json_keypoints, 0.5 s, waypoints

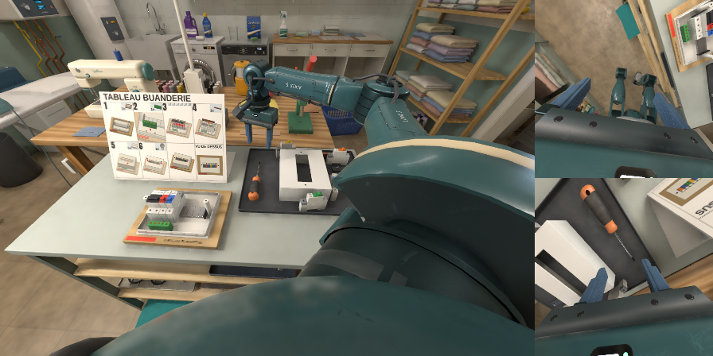R 491 -424 138, 1 1 -100, 94 34 1, 61. L 341 161 326, 0 0 -100, 0 -100 0, 110. Base. Head -45 44. Camera 87 -58 497, 51 -51 -70, -71 -71 0
{"right": {"points": [489.5, -425.1, 257.6, 452.7, -437.4, 137.1, 528.7, -410.0, 138.2]}, "left": {"points": [341.2, 160.9, 446.4, 341.2, 95.8, 326.4, 341.2, 225.8, 326.3]}, "base": [0.0, 0.0, 0.000], "head": [-0.787, 0.772]}

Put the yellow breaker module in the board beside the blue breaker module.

{"right": {"points": [481.0, -572.4, 238.1, 458.2, -603.9, 117.6, 506.8, -539.3, 118.6]}, "left": {"points": [341.4, 160.8, 446.3, 341.4, 95.8, 326.4, 341.4, 225.8, 326.3]}}
